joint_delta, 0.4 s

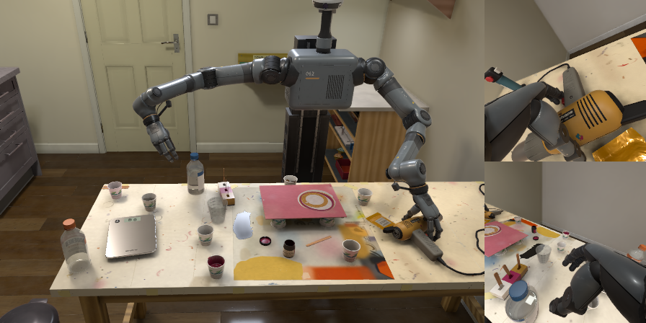R joints -31 76 35 74 120 -78 -35, 351 -643 974, -5 43 -90, 99 12 0, 70, tips 17 3 123, 27 90 124, 6 90 125, -13 40 66. L joints 34 43 -51 83 23 -68 78, 642 268 792, -8 -5 -100, -86 -50 9, 96, tips 17 14 121, 29 -107 123, 6 -107 125, -13 -40 66. Torso joints 678. Base. Camera 1731 -464 1683, -88 6 -48, 6 100 1

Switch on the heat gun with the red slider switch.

R500500500501500500501499t500500500i500500500m500500500r500500500 L499499498497500502500500t500498501i500501500m500507500r500500500 B500500500
